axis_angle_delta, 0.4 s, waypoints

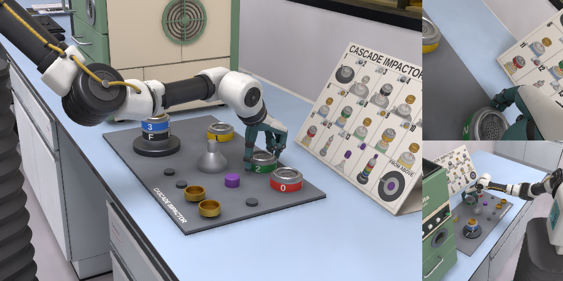R 497 -542 35, 0 0 -100, 99 -13 0, 87, tips 15 -4 124, 24 98 126, 6 98 125, -10 40 66, -21 39 59. Base. Camera -551 -1095 581, 77 51 -39, 56 -83 0

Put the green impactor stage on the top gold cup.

position: 0.0 0.0 0.0; gripper: 5.1; thumb: 0.0 1.8 0.0; index: 0.0 -1.7 0.0; middle: 0.0 -1.8 0.0; ring: 0.0 0.0 0.0; little: 0.0 0.0 0.0
base: 0.0 0.0 0.0
